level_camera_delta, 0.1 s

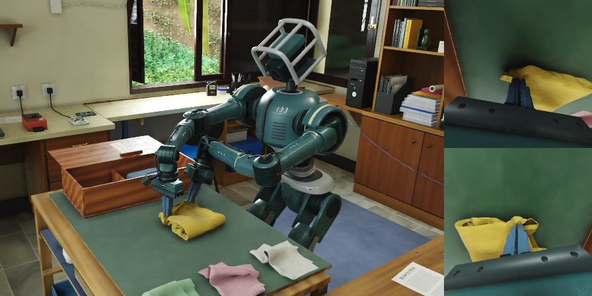R -164 704 1372, -1 100 -1, -77 0 63, 3. L -92 706 1486, -29 91 -30, 71 0 -70, 3. Base. Camera 764, 1 32 95, 100 -3 0

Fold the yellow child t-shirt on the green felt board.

R498509499500497500498 L497510503500500500502
